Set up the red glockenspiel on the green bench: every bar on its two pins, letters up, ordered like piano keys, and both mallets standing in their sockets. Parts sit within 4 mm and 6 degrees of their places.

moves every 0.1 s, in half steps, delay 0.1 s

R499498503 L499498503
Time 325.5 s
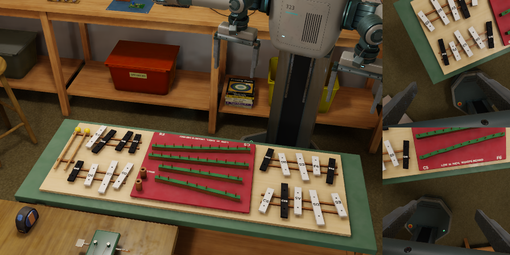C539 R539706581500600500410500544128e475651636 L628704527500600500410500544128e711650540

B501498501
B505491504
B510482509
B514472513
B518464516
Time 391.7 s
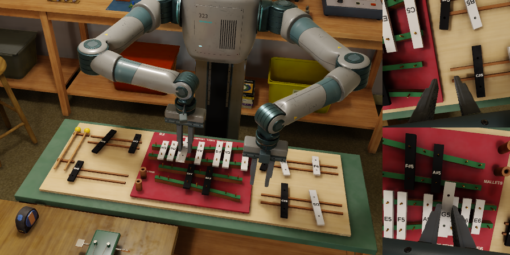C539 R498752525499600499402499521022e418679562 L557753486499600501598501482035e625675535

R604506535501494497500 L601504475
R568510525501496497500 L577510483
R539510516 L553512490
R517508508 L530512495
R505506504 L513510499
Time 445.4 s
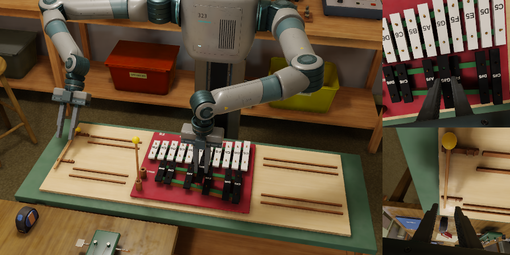C539 R385753540485573434598500478036e361681658 L507752500500600500598500481021e589673528

R497514507 L495508496
R499508503 L498506501
L501502502
hold
hold
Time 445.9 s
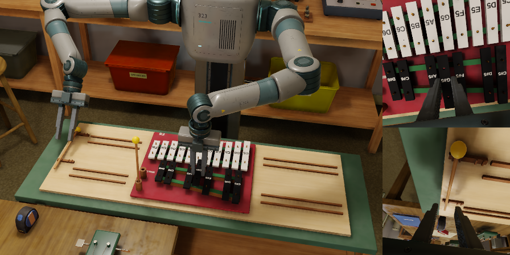C539 R384755541487571430598500482036e362681663 L506754499499600500598500482021e586675528

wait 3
R503496501 L504498502
hold
hold
R504504500 L503500501
R504514500 L503504501
R504524500 L503508501
R504530500 L503512501
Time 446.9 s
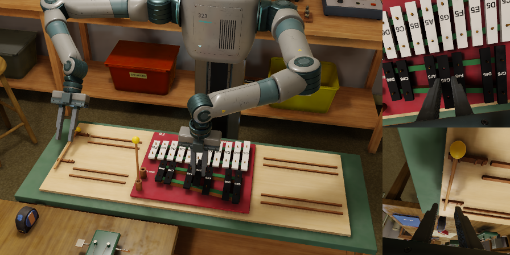C539 R384756541487571431598500482036e362681663 L506754499499600500598500482021e586675528

R503534498 L503514501
R503536501 L503514501500498500500e490504499
R503534501 L503512501
R502530503 L504510502
R502522503 L504508502500500500500
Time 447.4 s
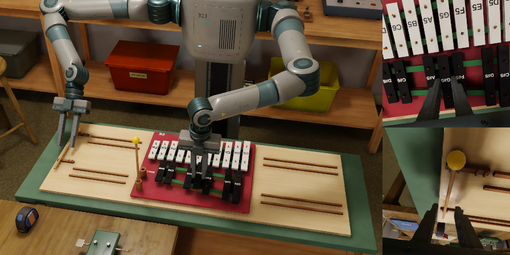C539 R384763541487571431598500482036e362683660 L506758499500600500598500482021e586676528

R503514501
R503506501
hold
hold
hold
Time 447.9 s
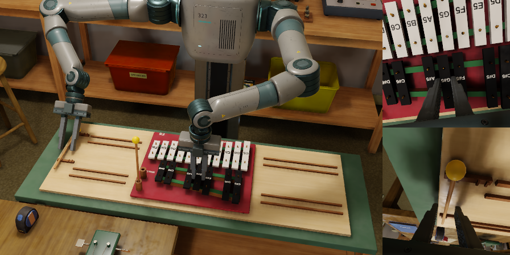C539 R384767541487571431598500482036e362684659 L506759499499600500598501482021e586677528

R503496501500500500464 L503498501500500500539
hold
hold
hold
hold
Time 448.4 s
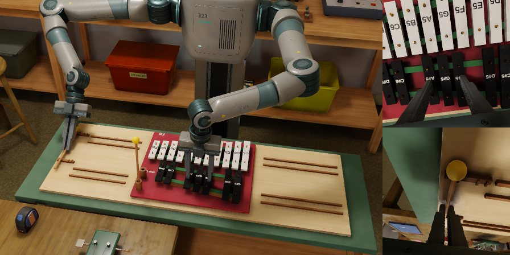C539 R384767541487571431598500482006e362684659 L506759499499600500598500482060e586677528

R503488501 L502490503
R504476502 L502478503
R504454502 L504458502
R504432502501502502500 L504438502
R509410499504506500500 L507416500
R517394494511512498500 L514402500
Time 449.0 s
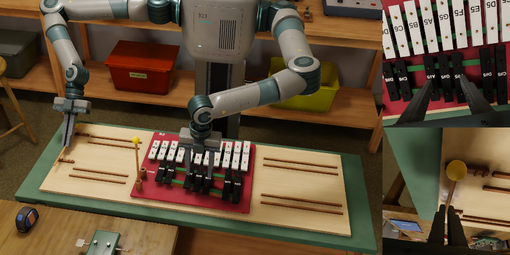C539 R384761541487571431598500482006e362682660 L506754499500600500598500482060e586674528

R535388484525524494500e499476432 L533390500e522438505
R555386479536536489500 L551388498e540436507
R575390473547548484500 L576390496e559438510
R590398470552556478500 L592398495e574442514
R601412468555562471500 L604412495
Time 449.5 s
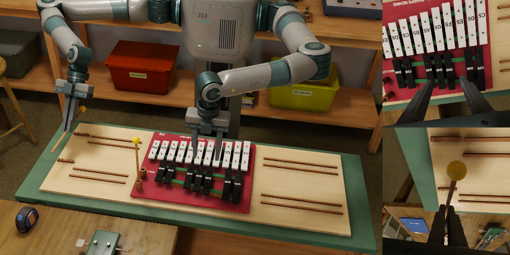C539 R391740537481582446593499464006e362677646 L513733499499600500598500482060e594662529

R607426467557564466500 L609430496
R611450466553566461500 L611452495
R615470464548564457500 L611472495
R617486460542564451500 L611486495e586502523
R618492457537564447500 L614494496e583500525
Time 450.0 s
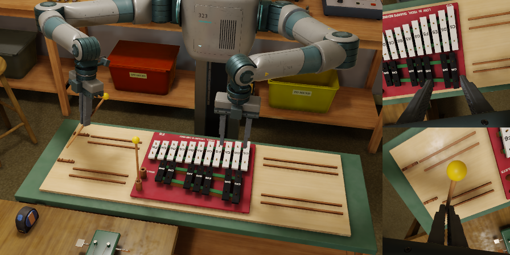C539 R412727530489599489568499427006e373668609 L534719497499600499598501482060e612656533

R618494455532564443500 L614496496
R621494451526564440500 L612498497
R620494446520564439500 L611498495
R619492445515564438500 L611498495
R612490442509562437500e507548488 L611498495
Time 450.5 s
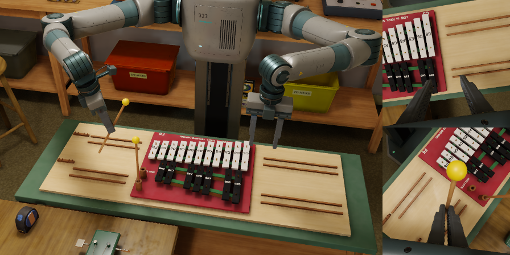C539 R436726520528596508529500404006e383671592 L557719495499600500598501482060e631657540

R608490442503560438500 L611498495
R591490449499552446500 L608498494
R571494459498542456500 L601498494e556506535
R546496472497528469500 L586498497
R528502484495518482500 L570498498
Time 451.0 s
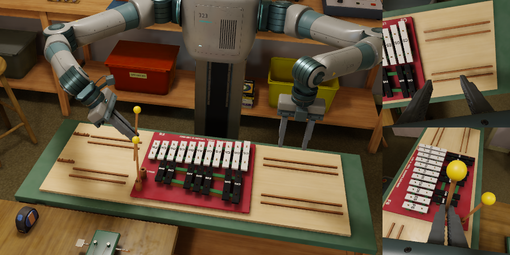C539 R456725509564577494490500401006e383681593 L579719494499600500598501482060e646659548

L547498498
R504502500498504497500 L529498500
hold
hold
hold
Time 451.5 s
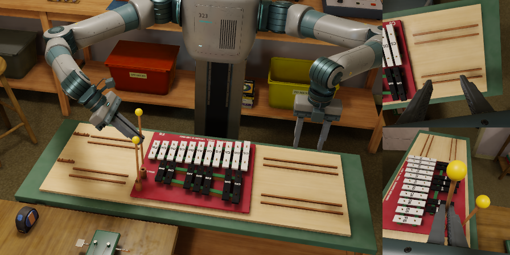C539 R460725506569571487482500402006e382684594 L589719493499600500598501482060e652660552

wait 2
L499498503
R499498503 L498498504
hold
R498498504
hold
R499498503 L499498503
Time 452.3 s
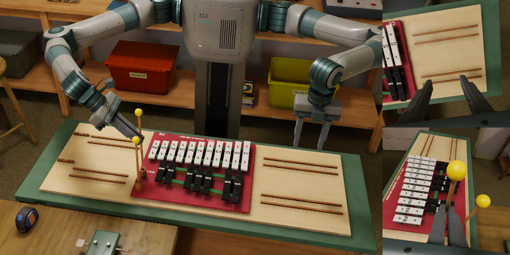C539 R460725506569571487482500402006e381684594 L589719493499600500598501482060e651660552

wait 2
R501506502
R501512502
R501522502
R501528502
R500532500502500499500
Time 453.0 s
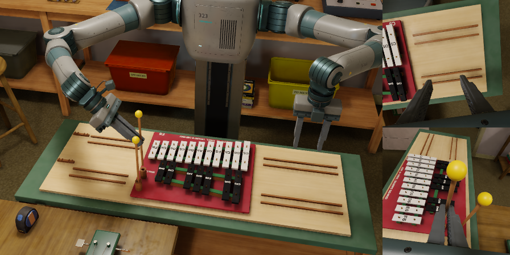C539 R460728506569571487482500402006e382685595 L589719493499600500598501482060e651660552

R500534500
R502536499500500500500
R503536501499500503500
R506536501
R506530501
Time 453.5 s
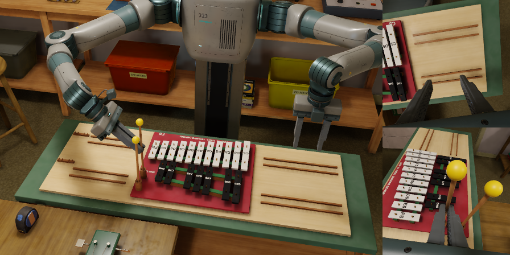C539 R460735506569571488482500402006e382688594 L589719493499600500598501482060e651660552

R504526502501500502500
R504522502
R504516502
R504512502
hold
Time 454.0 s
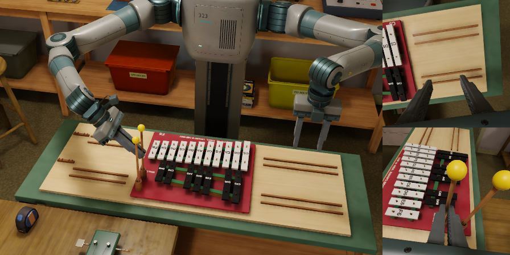C539 R460740506568573488482500402006e383690594 L589719493499600500598500482060e651660552

hold
hold
R501498502500500500500
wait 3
R501498502500500500540
R501498502500500500540
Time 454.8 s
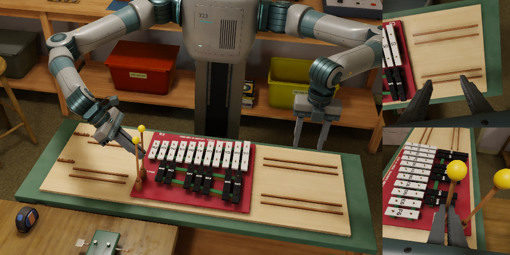C539 R460741506567573488482501402006e383690593 L589719493499600500598501482060e651660552

R501498502500500500540
R499498503499500498514
hold
R499498503
R499496503
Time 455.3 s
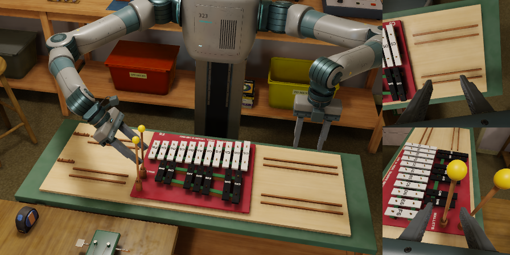C539 R460741506568573488482500402060e383690593 L589719493499600500598501482060e651660552

R497494502
R486488504501500502500
R469480508
R448472512
R425466517 L499498503
R406460520
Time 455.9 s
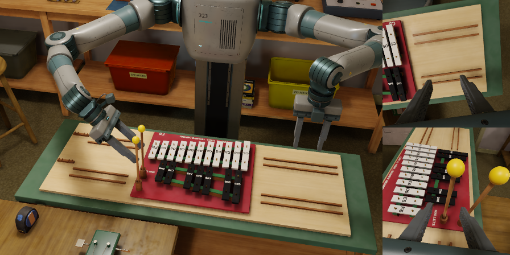C539 R456739507567573488482501402060e382689595 L589719493499600500598501482060e651660552

R393456522
R386456523
R386458523
R395462522
R412468519
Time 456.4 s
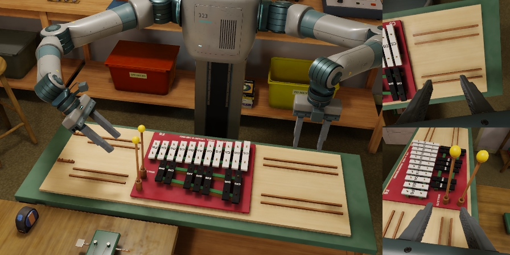C539 R435731510567573488482501402060e376685603 L589719493499600500598501482060e651660552

R433474515
R456484509
R477490505
hold
R498496504
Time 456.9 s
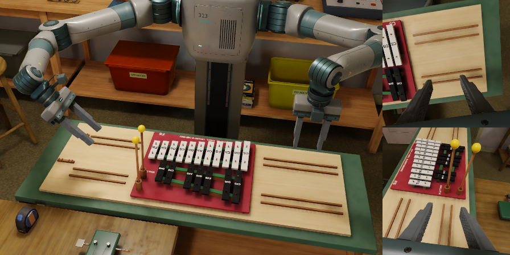C539 R421726513568573488482501402060e374683606 L589719493499600500598500482060e651660552

hold
hold
hold
hold
hold
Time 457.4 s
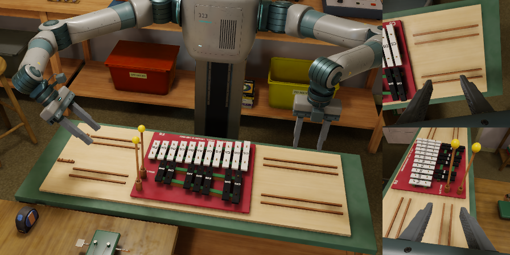C539 R421726513567573488482501402060e374683606 L589719493499600500598500482060e651660551

hold
hold
hold
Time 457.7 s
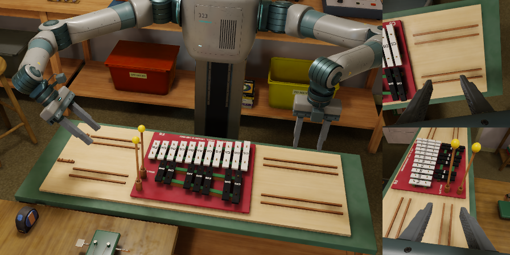C539 R421726513567573488482501402060e374683606 L589719493499600500598500482060e651660551

hold
hold
hold
hold
hold
hold
hold
hold
hold
hold
R501498502
done
